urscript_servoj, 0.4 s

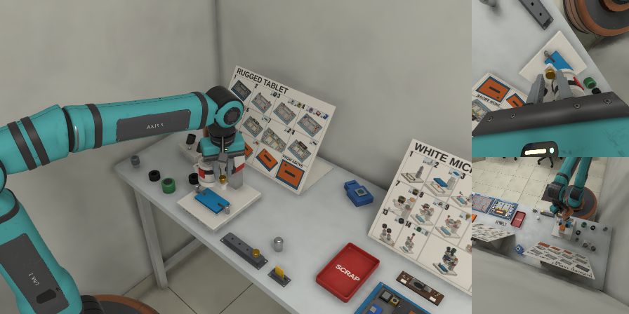R joints 5 -10 113 4 78 -71, 552 -22 171, 0 7 -100, -91 42 3, 25. Base. Camera 28 -745 934, 49 61 -62, 77 -64 -3
servoj([0.0883, -0.1746, 1.9660, 0.0765, 1.3549, -1.2454])
rq_move(198)
set_base([0.000, 0.000, 0.0000])

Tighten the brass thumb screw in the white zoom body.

servoj([0.0859, -0.1745, 1.9832, 0.0765, 1.3350, -2.2476])
